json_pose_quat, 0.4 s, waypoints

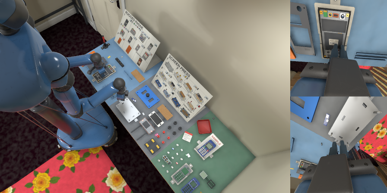R 367 -265 92, -1 0 -100, -71 -70 1, 13. L 368 26 34, 0 0 -100, -9 -100 0, 9. Base. Camera 147 -804 1407, 25 32 -92, 79 -61 0
{"right": {"position": [0.367, -0.265, 0.092], "rotation": [0.003, 0.923, -0.386, -0.002], "gripper": 0.013}, "left": {"position": [0.368, 0.026, 0.034], "rotation": [0.001, -0.999, 0.046, 0.000], "gripper": 0.009}, "base": [0.000, 0.000, 0.000]}

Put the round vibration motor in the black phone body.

{"right": {"position": [0.367, -0.265, 0.093]}, "left": {"position": [0.347, 0.045, 0.054], "rotation": [0.000, -0.908, 0.418, -0.002]}}
